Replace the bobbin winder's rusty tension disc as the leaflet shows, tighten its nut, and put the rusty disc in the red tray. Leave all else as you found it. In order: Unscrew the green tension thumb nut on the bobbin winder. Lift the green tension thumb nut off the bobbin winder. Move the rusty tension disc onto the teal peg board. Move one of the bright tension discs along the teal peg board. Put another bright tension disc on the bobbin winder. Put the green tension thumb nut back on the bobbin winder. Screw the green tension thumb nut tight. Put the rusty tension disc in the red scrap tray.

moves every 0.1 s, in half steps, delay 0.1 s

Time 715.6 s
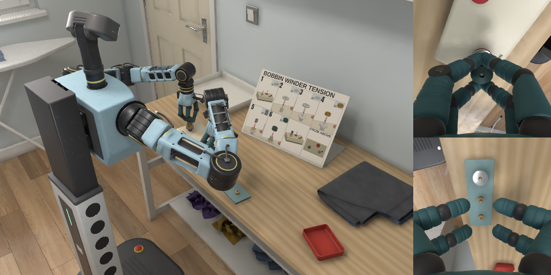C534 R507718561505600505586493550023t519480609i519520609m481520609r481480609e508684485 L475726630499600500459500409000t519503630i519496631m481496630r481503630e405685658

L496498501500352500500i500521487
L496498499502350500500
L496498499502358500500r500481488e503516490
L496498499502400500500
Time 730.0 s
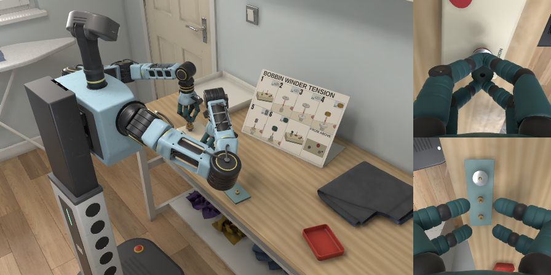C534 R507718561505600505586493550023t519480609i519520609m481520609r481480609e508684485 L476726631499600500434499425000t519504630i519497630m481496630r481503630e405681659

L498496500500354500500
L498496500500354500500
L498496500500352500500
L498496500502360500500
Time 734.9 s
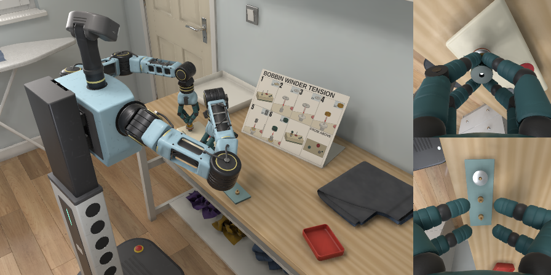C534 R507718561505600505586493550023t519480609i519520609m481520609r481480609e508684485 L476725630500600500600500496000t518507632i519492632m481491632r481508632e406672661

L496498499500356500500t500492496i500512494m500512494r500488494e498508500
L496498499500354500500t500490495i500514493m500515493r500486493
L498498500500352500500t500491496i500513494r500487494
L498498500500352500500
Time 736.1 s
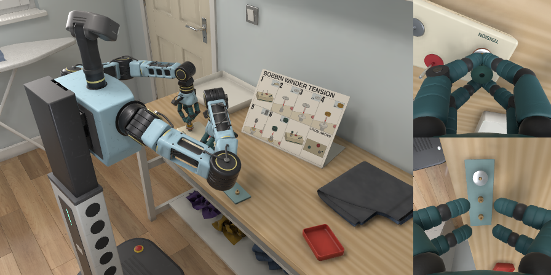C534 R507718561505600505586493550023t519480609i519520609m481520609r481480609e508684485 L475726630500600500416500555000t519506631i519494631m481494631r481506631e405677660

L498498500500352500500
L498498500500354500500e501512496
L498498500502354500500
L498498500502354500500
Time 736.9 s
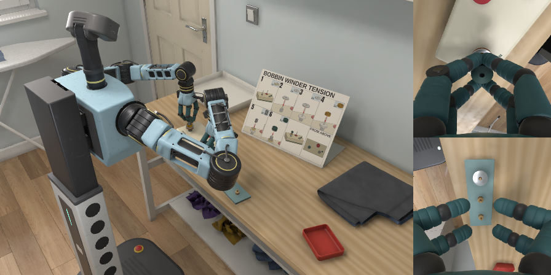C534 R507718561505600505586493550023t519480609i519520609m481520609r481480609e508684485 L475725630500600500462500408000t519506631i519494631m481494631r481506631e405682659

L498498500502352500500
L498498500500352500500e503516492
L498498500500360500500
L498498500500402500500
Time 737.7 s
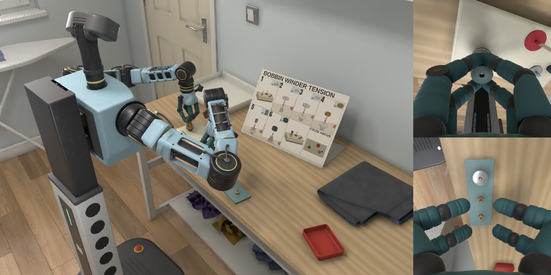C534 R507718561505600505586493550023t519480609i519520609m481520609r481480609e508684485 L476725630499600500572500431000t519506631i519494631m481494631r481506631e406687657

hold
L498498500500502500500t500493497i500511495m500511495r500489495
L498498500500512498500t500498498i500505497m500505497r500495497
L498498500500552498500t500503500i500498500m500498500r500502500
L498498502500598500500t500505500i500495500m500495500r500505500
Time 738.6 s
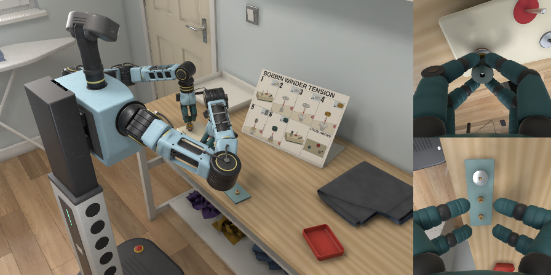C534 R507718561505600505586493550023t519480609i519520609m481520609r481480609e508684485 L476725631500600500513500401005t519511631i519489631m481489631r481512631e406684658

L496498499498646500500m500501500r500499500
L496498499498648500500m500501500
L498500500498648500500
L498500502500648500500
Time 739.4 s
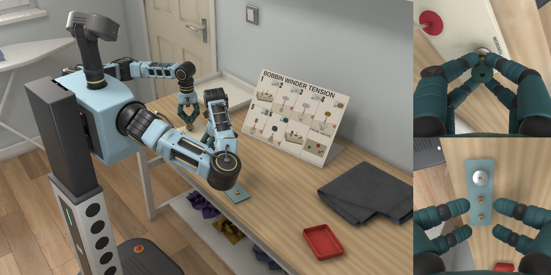C534 R507718561505600505586493550023t519480609i519520609m481520609r481480609e508684485 L476725631500600500400500505006t519511631i519488631m481489631r481511631e405678660

L498500500498648500500
L496500499500648500500e499484504
L496498499500646500500
L498498500500646500500
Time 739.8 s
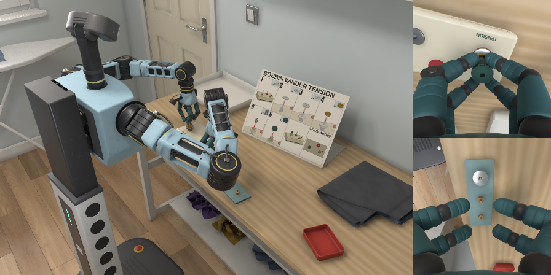C534 R507718561505600505586493550023t519480609i519520609m481520609r481480609e508684485 L476725630500600500440500580006t519511631i519488631m481489631r481511631e405676660

L498500500500646500500
L498500502500648500500
L498498502500648500500
L496498499500648500500e500488502
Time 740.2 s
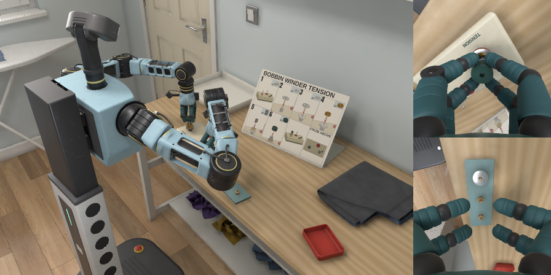C534 R507718561505600505586493550023t519480609i519520609m481520609r481480609e508684485 L476725630500600500524500597006t519511631i519488631m481489631r481511631e405675661

L496500499500646500500
L496500499500646500500
L498498500500646500500
L498498500500640500500e502490500
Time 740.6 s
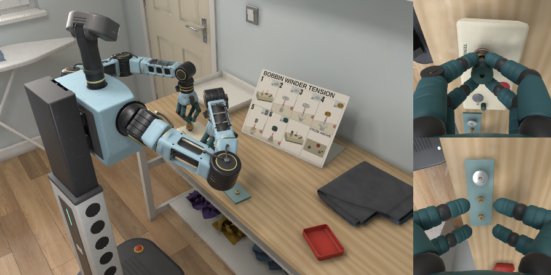C534 R507718561505600505586493550023t519480609i519520609m481520609r481480609e508684485 L475726631499600500590501544006t519511631i519488631m481489631r481511631e405673661

L498500500500600498500
hold
hold
L498498500500504500500
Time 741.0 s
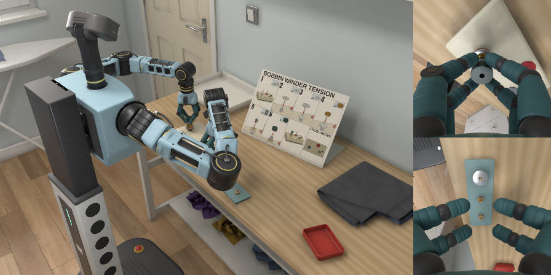C534 R507718561505600505586493550023t519480609i519520609m481520609r481480609e508684485 L476726630500600500598500481006t519511631i519488631m481489631r481511631e405672661

hold
hold
hold
L496498499500498500500t500496500i500505500m500505500r500495500
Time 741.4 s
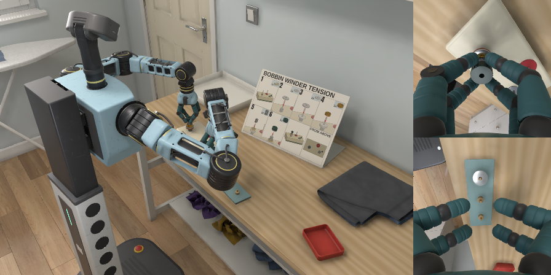C534 R507718561505600505586493550023t519480609i519520609m481520609r481480609e508684485 L476725630500600500598501479006t519511631i519488631m481489631r481511631e406672661

L496498499500488500500
L498498500500448500500m500505500r500495500
L498500502500402500500t500496500i500505500m500500499r500495500
L498500502500370500500t500497499i500505498m500506498r500495498e502504498
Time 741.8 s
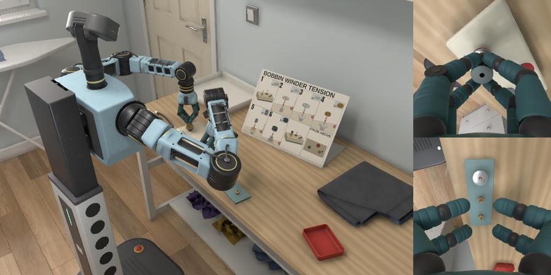C534 R507718561505600505586493550023t519480609i519520609m481520609r481480609e508684485 L476725630499600500600501496000t519508631i519492631m481492632r481507631e405672661

L496500501500356500500t500494497i500510495m500511495r500490495
L496500499500352500500t500491496i500514493m500516493r500487493
L498498500500352500500
L498498500500352500500
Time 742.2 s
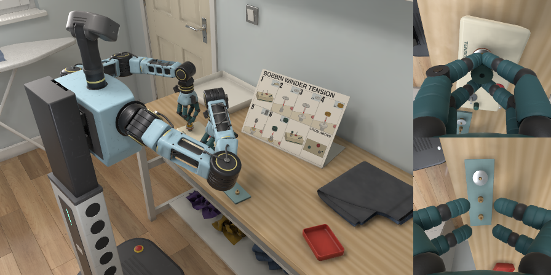C534 R507718561505600505586493550023t519480609i519520609m481520609r481480609e508684485 L475726630500600500569501572000t519506630i519494631m481493631r481505631e405673661

L498498500500352500500e502504498
L498498500502352500500
L498498500502354500500
L498498500500354500500
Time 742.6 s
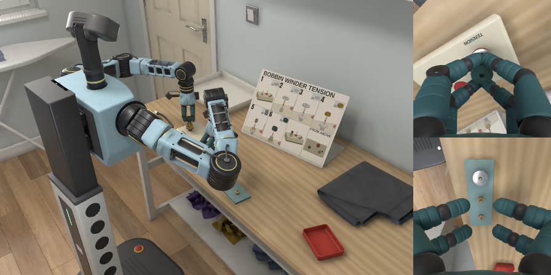C534 R507718561505600505586493550023t519480609i519520609m481520609r481480609e508684485 L475725630500600500488500599000t519506631i519494631m481494631r481505631e405674661

L498498500500352500500
L498498500500352500500
L498498500500352500500e498512498
L498498500500354500500
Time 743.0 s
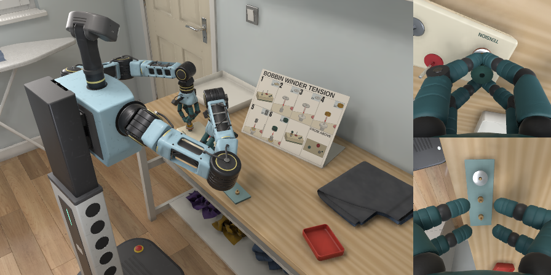C534 R507718561505600505586493550023t519480609i519520609m481520609r481480609e508684485 L475725630499600500416499554000t519506631i519494631m481494631r481505631e405677660

L498498500500354498500
L498496500500352498500
L498496500502352500500e501510496
L498496500500352500500
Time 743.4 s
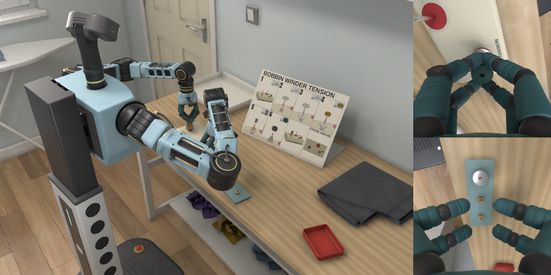C534 R507718561505600505586493550023t519480609i519520609m481520609r481480609e508684485 L475725630500600500405500470000t519506631i519494631m481494631r481505631e405679660

L498498500500352500500
L498496500500352500500
L498496500502352500500e503512494
L498496500502354500500
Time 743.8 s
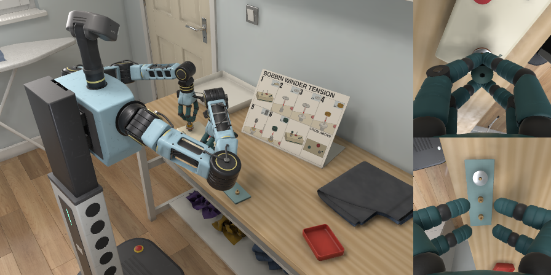C534 R507718561505600505586493550023t519480609i519520609m481520609r481480609e508684485 L475725630499600499462499407000t519506631i519494631m481494631r481505631e405682659

L498494500502354500500
L496496499500352500500
L496496499500360500500
L496492499502402500500
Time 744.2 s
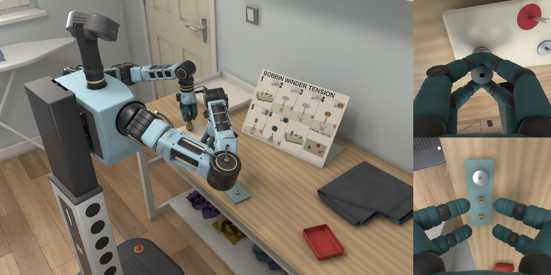C534 R507718561505600505586493550023t519480609i519520609m481520609r481480609e508684485 L476724630499600499547500412000t519506631i519494631m481494631r481505631e406685657

L498484500502448500500e504496499
L498472500
L498462502
L498452500e507468507
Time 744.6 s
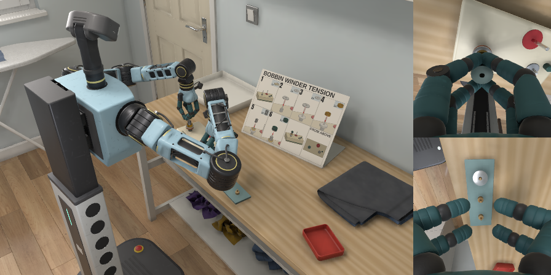C534 R507718561505600505586493550023t519480609i519520609m481520609r481480609e508684485 L476721630499600500573501432000t519506631i519494631m481494631r481505631e406685657

L496450499e507456511
L496462499
L498478502
hold
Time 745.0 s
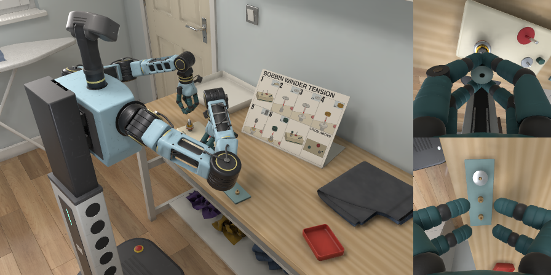C534 R507718561505600505586493550023t519480609i519520609m481520609r481480609e508684485 L475714630500600500573501432000t519506631i519494631m481494631r481505631e407679658

L498498500
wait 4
L496500499
hold
hold
hold
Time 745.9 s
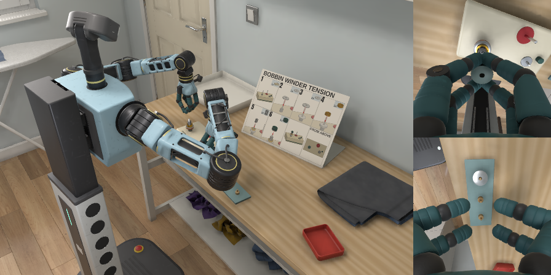C534 R507718561505600505586493550023t519480609i519520609m481520609r481480609e508684485 L475714630499600500573501432000t519506631i519494631m481494631r481505631e407679658

R489498519e511508526 L493484505500500498500e493482505
R480498540498502500500e519514553 L488470515503500494500e486468516
R464496572498500502500e530516591 L470470544510502487500e453468534
R454494599498500502500e534508620 L451482576517502480500
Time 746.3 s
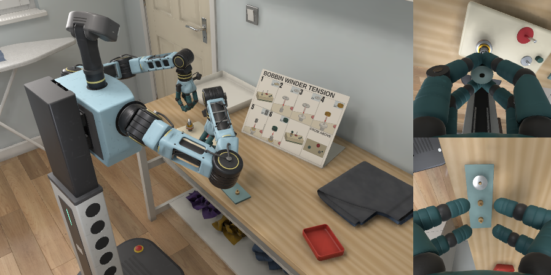C534 R505718565505600504587494550023t519480609i519520609m481520609r481480609e510685488 L475711632501600501573500432000t519506631i519494631m481494631r481505631e406676660

R444492618498500502500e534494638 L434494602524502475500
R438492627498500502500e527476645 L426502611526502471500
R438492629498500502500e519458644 L422506613526502471500
R438492629500500502500e507448640 L424506613526502471500e356508519
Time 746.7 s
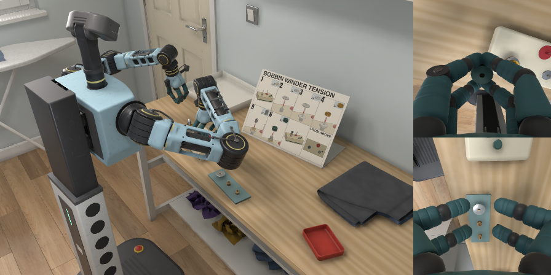C534 R496717585503600502587496550023t519480609i519520609m481520609r481480609e515685511 L464710649517598515572498431000t519506631i519494631m481494631r481505631e389674668

R440492629500500502500e494442636 L427506609528502472500
R440492629499500504500e478452632 L432506602526500473500
R442494627 L445504581521500479500
R443500621 L460502559516500486500
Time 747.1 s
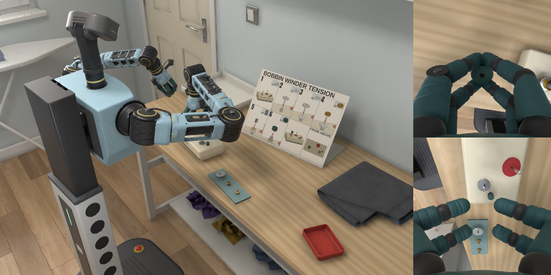C534 R486716607502600499587499550023t519480609i519520609m481520609r481480609e515676535 L453711668533590529571496430000t519506631i519494631m481494631r481505631e364674670

R449514608502500502500 L478500531
R457526591
R469534568
R477536547 L500498498
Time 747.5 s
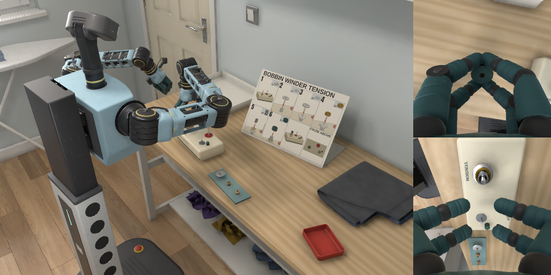C534 R478719626501600498587500550023t519480609i519520609m481520609r481480609e506674554 L449711674537587534571497430000t519506631i519494631m481494631r481505631e354673668

R487526524
hold
hold
hold
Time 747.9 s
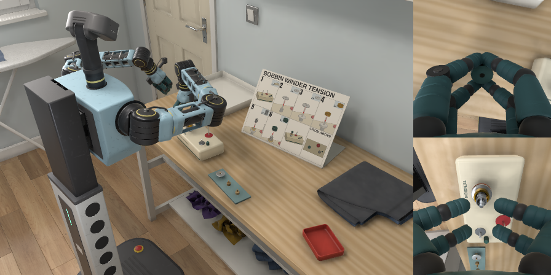C534 R476723631501600499587500550023t519480609i519520609m481520609r481480609e501676559 L449711675537587534571497430000t519506631i519494631m481494631r481505631e354673668

hold
L501500496500500498500
hold
R501498496
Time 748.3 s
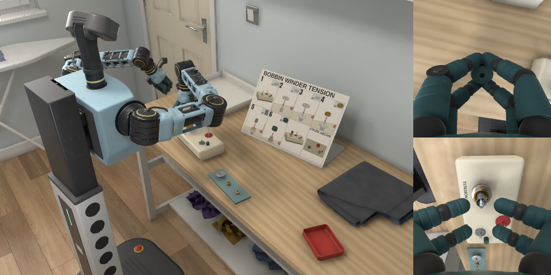C534 R476723631501600500587500550023t519480609i519520609m481520609r481480609e501676559 L449711675537587534571497430000t519506631i519494631m481494631r481505631e354673668

hold
hold
hold
R501514496
R501532496
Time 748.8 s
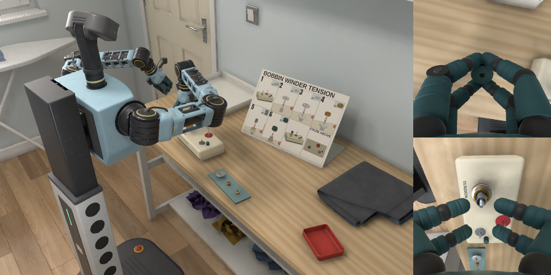C534 R476723631501600500587500550023t519480609i519520609m481520609r481480609e502676559 L449712674537586534571497430000t519506631i519494631m481494631r481505631e353673668

R501554496500500502500
R499566496
R499566496
R498560498502500500500
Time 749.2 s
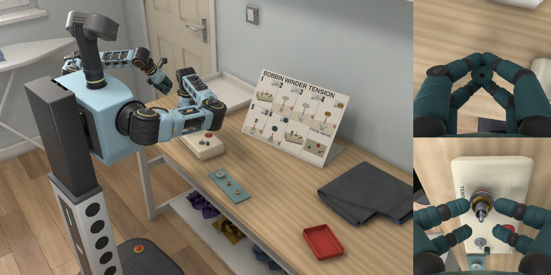C534 R476732630500600499587501550023t519480609i519520609m481520609r481480609e501680558 L449712674537586534571497430000t519506631i519494631m481494631r481505631e353673668

R498548498 L498498498
R500536498
hold
R501508496
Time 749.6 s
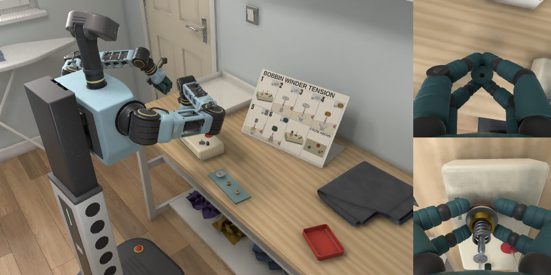C534 R475741630500600500587501550023t519480609i519520609m481520609r481480609e500684558 L449711674538586534571497430000t519506631i519494631m481494631r481505631e353673668

hold
hold
hold
Rt500505500i500495500m500495500r500505500
hold
